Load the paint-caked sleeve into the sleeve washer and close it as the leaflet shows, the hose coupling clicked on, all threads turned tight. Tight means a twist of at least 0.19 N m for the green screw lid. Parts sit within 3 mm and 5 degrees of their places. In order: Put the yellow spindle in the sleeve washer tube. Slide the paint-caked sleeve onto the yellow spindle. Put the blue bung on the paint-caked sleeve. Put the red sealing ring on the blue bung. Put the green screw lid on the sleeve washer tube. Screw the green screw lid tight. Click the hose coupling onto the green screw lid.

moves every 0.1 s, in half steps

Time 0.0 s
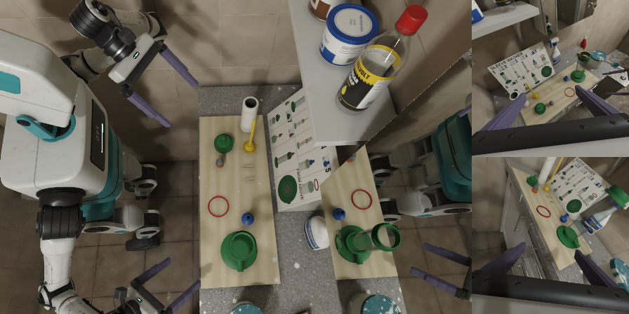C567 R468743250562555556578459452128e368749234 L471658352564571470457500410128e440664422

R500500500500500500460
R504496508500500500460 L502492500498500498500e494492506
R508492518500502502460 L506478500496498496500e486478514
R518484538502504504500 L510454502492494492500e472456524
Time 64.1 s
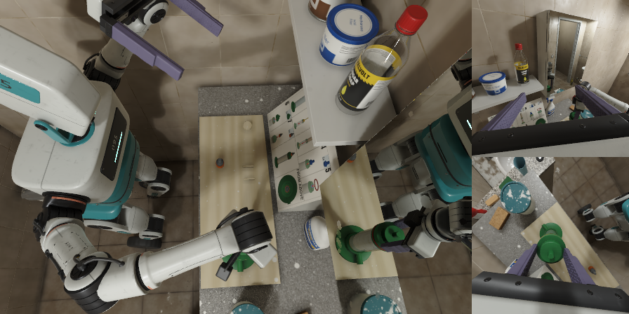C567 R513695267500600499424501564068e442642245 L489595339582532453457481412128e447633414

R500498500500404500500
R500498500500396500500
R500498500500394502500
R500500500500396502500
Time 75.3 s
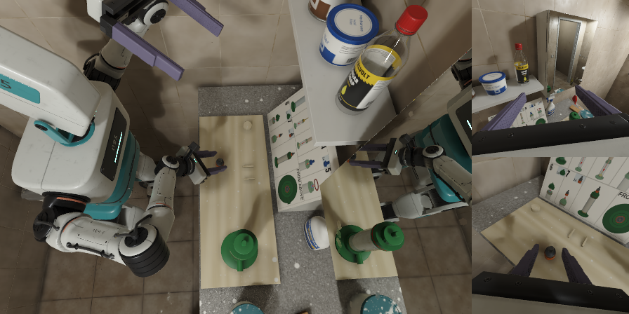C567 R494750348556573538556500417060e459657261 L489595339582532453457481412128e447633414

R507524505
R505518503
hold
R500504502
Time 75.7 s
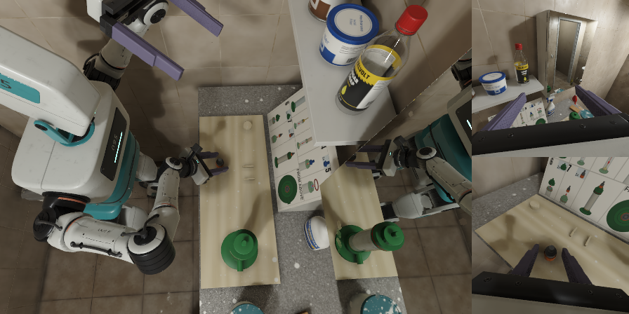C567 R495754349556573539556500417060e461661262 L489595339582532453457481412128e447633414

R500500500
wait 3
R500500500500500500460
R500500500500500500460
R500500500500500500460
hold
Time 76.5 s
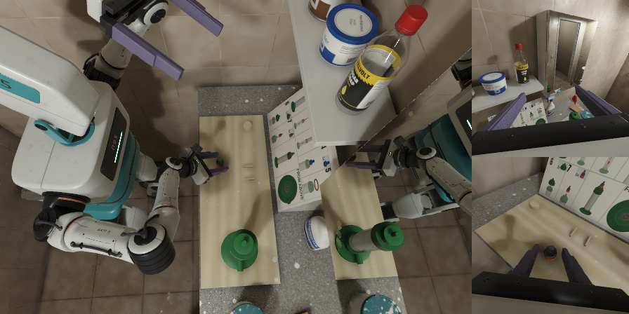C567 R495754349556573539556500417060e461661262 L489595339582532453457481412128e447633414

hold
R500500500500500500460
R500500500500500500490
R500500500500500500490
R500492500500500500490
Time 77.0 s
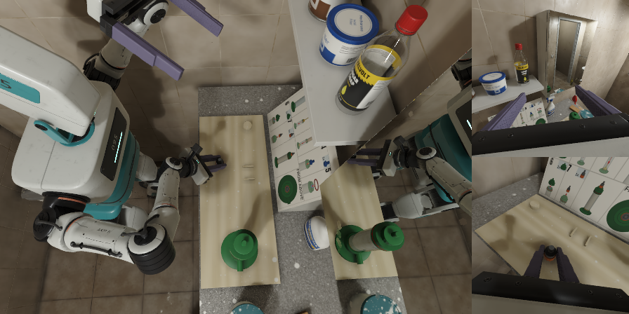C567 R495754349556573539556500417031e461661262 L489595339582532453457481412128e447633414

R500480500
R500456502e481460498
R500430502e466436495
R501408494500504500500e453424490
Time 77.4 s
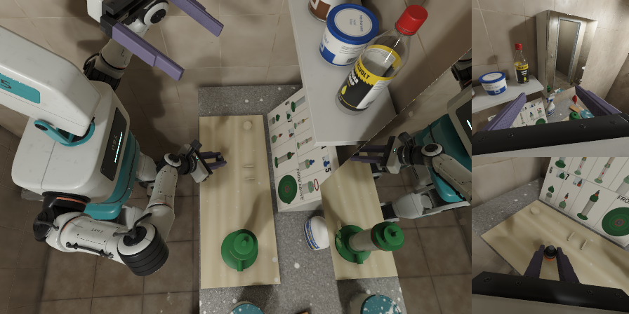C567 R495745349556573539556500417031e457653261 L489595339582532453457481412128e447633414

R503396485500512500500e444422486
R509396469500518500500e440430479
R513402450498520500500e439446465
R516408437498520500500e438460451
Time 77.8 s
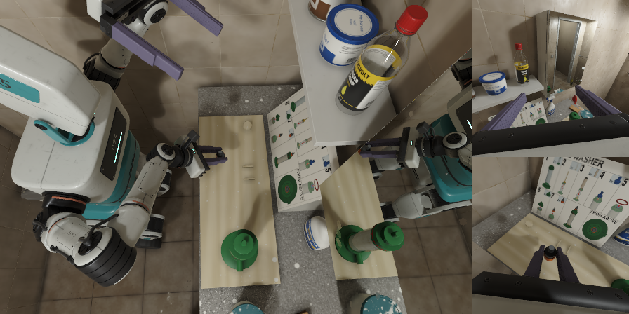C567 R497723342561573532546500411031e444639255 L489595339582532453457481412128e447633414

R519414430500520500500e441472446
R520416426500520500500e445482447
R520416426500520500500e450488450
R520416424500520500500e453492455
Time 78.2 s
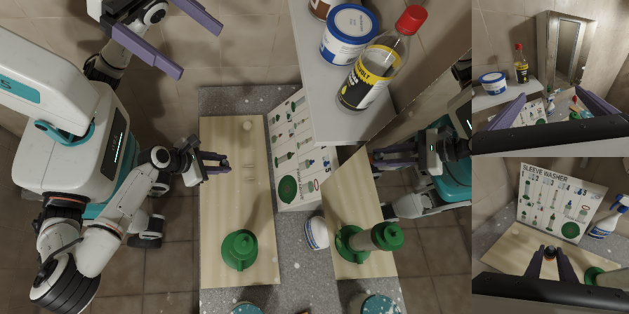C567 R501704327564573523533501406031e432634243 L489595339582532453457481412128e447633414

R520418424498520500500e456496461
R519424420498520500500e461500464
R521432413500520500500e463504465
R523440404500520500500e476518458
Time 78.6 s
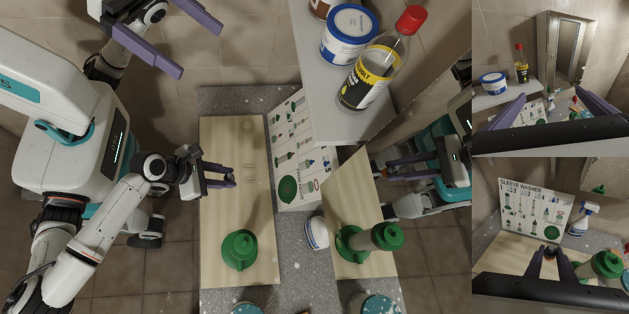C567 R505687309567573513519501402031e423634235 L489595339582532453457481412128e447633414

R526452398500522500500e486530458
R527468393498522500500e485528462
R526480389498522498500e482524465
R525488392500522498500
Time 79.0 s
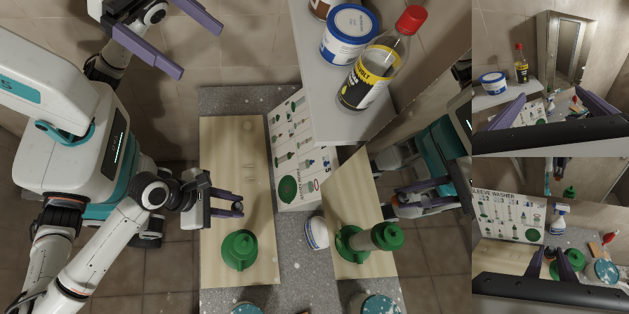C567 R510680289568573504506500400031e419641225 L490595339582532453457481412128e447633414

R524498400500520498500e494536464
R521506419498514500500e500534471
R512506446498510500500
R506502472
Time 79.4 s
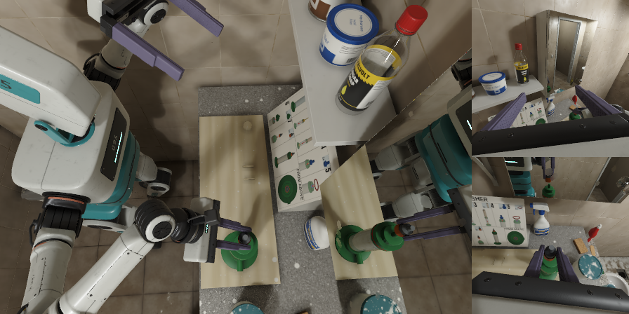C567 R515680268568573495493500400031e418647219 L490595339582532453457481412128e447633414

R502500489
hold
hold
hold
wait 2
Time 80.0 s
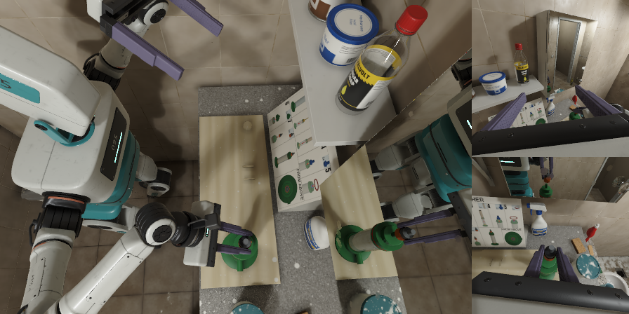C567 R515680267568573494492500400031e417648219 L489595339582532453457481412128e447633414

R500506502
R501514504
R500518502
R500518500
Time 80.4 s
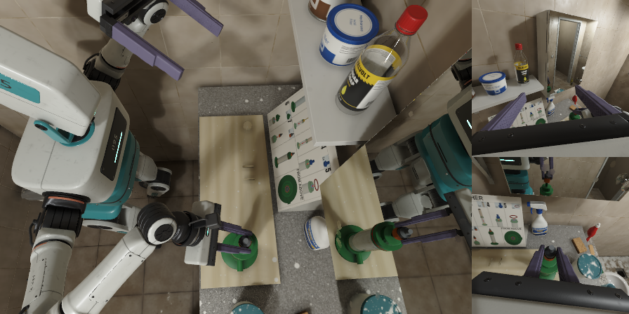C567 R515682267568573494492500400031e418648219 L489595339582532453457481412128e447633414

R500518500
R500516500
R500516500
R500518500
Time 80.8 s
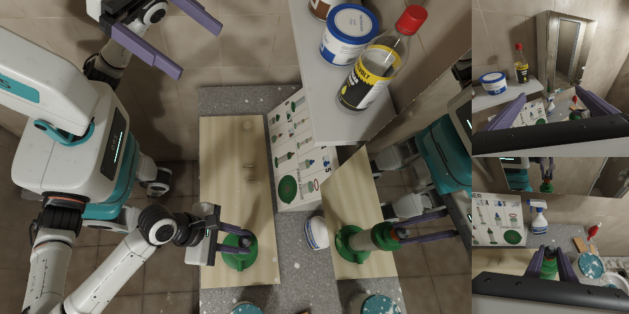C567 R515685267569572494492500400031e418649218 L489595339582532453457481412128e447633414

R500522500
R502524500501500504500
R502522500501500506500
R502526500
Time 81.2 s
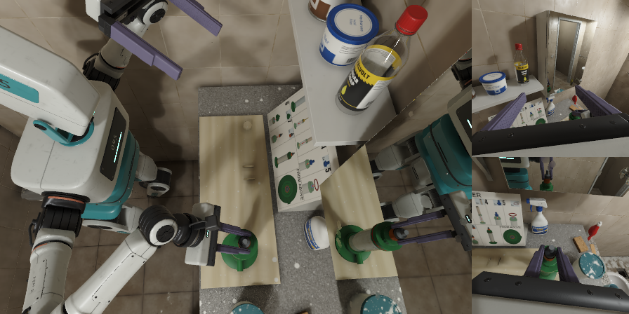C567 R515687267569573494492500400031e418650217 L489595339582532453457481412128e447633414

R504530499500500508500
R504532499
R504532499
R504526499501500506500
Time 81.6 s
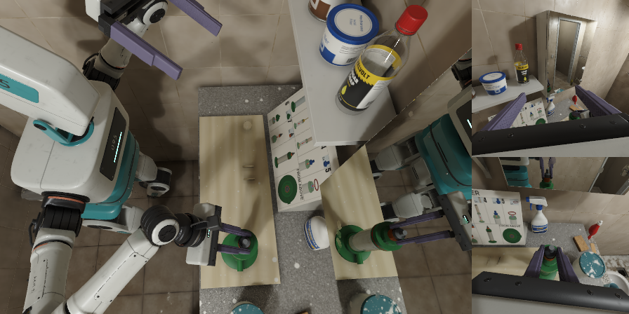C567 R515688267568573494492500400031e419650217 L489595339583532453457481412128e447633414

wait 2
R504522499
R502516500501500504500
R502510500500500502500
R502506500500500500500
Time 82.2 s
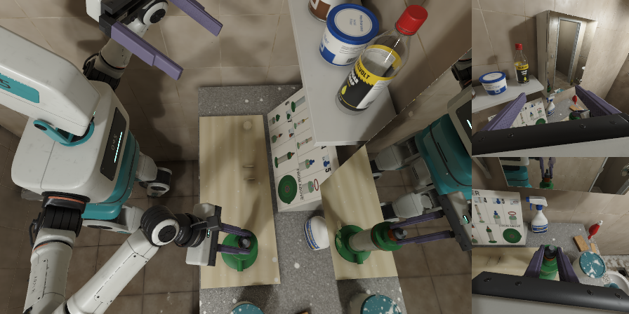C567 R515688267568573494492500400031e419651217 L489595339582532453457481412128e447633414

R500504500
hold
hold
hold
R500500500
R500496500500500500500
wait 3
R500496500500500498533
hold
hold
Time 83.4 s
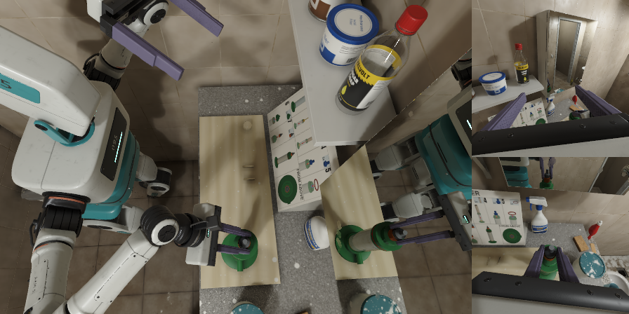C567 R515688267568573494491500400031e418651217 L489595339582532453457481412128e447633414

hold
hold
hold
hold
hold
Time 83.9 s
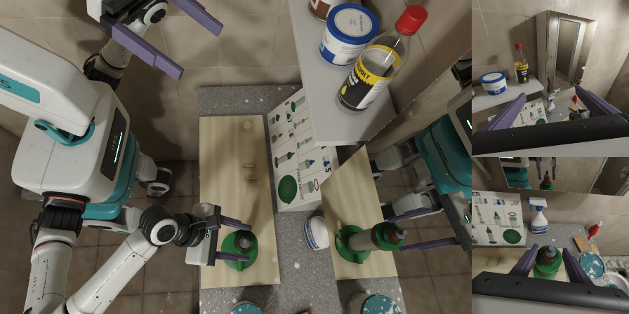C567 R515687267568573494491500400064e418650217 L489595339582532453457481412128e447633414

R496498501
R488492503
R476480503
R464470502e477490497
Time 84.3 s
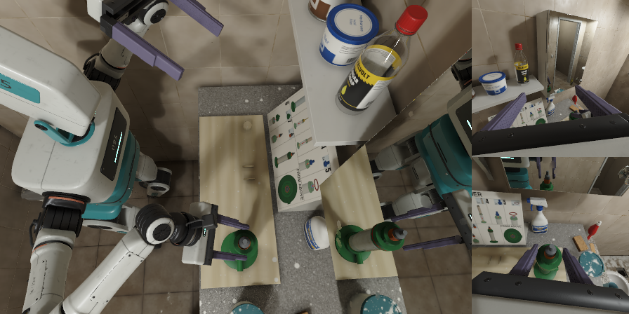C567 R513686268568573494492500400064e417650217 L489595339582532453457481412128e447633414

R453460502e476494495
R446454504e482502492
R442454505500500502500e484502493
R446456504e488502494
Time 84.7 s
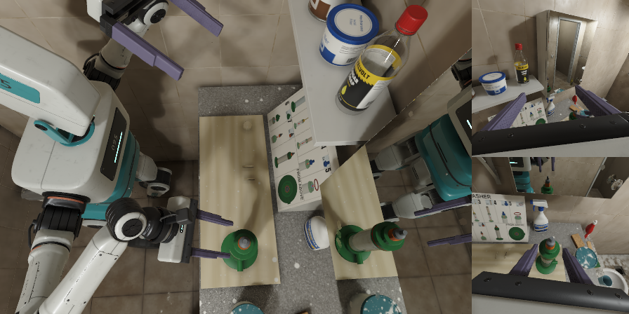C567 R503677268569573494492500400064e412650215 L489595339582532453457481412128e447633414

R456466504e495502497
R470478503
R486488501
R494494501
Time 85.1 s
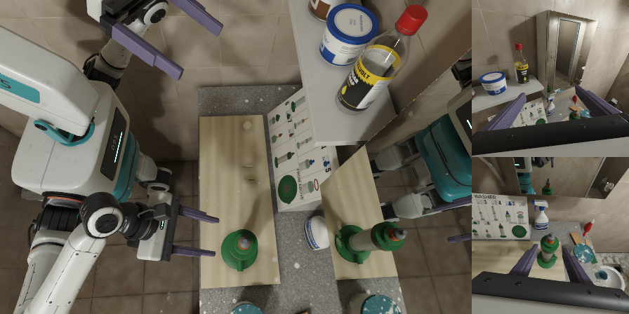C567 R494670269568573494491500400064e411650215 L489595339582532453457481412128e447633414

hold
hold
hold
hold
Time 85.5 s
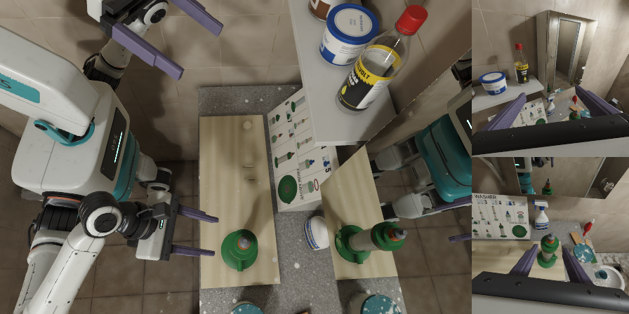C567 R494670269568573494491500400064e411650215 L489595339582532453457481412128e447633414

hold
hold
hold
hold
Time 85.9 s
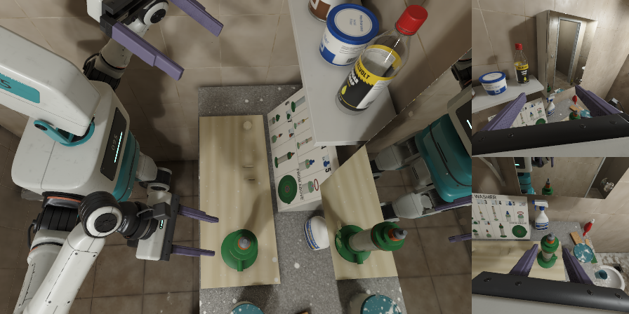C567 R494670269568573494491500400064e411650215 L489595339582532453457481412128e447633414

done
